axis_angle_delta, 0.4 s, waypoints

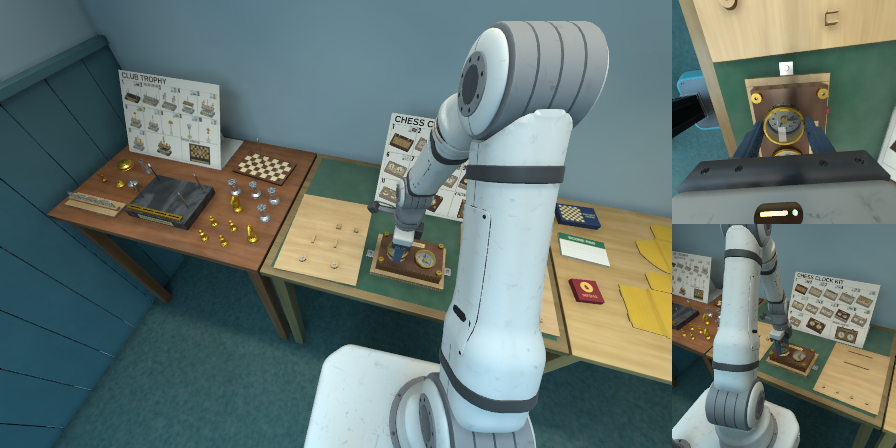R 470 89 77, 0 -1 -100, 100 -5 0, 58. Base. Camera -2 166 764, 60 13 -79, 21 -98 0

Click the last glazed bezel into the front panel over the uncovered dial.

position: 0.1 0.0 -0.3; rotation: 0.67 -0.72 0.21 0.2; gripper: 4.7
